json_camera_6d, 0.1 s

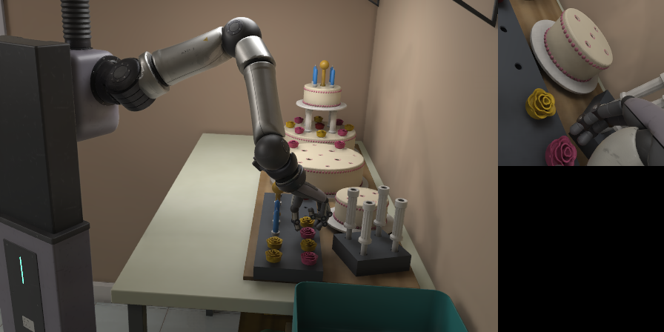R 128 128 1117, -3 95 32, 95 -7 31, 33, tips 13 17 104, 20 63 105, 5 62 105, -8 34 55. Base. Camera 547, 3 -95 -32
{"arm": {"position": [0.128, 0.128, 1.117], "rotation": [-0.313, -0.316, 0.895, 0.949, -0.074, 0.306], "gripper": 0.033, "thumb": [0.013, 0.017, 0.104], "index": [0.020, 0.063, 0.105], "middle": [0.005, 0.062, 0.105], "ring": [-0.008, 0.034, 0.055]}, "base": [0.000, 0.000, 0.000]}

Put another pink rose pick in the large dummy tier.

{"arm": {"position": [0.128, 0.141, 1.122], "rotation": [-0.313, -0.316, 0.896, 0.949, -0.075, 0.306], "gripper": 0.026, "thumb": [0.013, 0.021, 0.104], "index": [0.020, 0.059, 0.105], "middle": [0.005, 0.058, 0.105], "ring": [-0.008, 0.034, 0.055]}, "base": [0.000, 0.000, 0.000]}
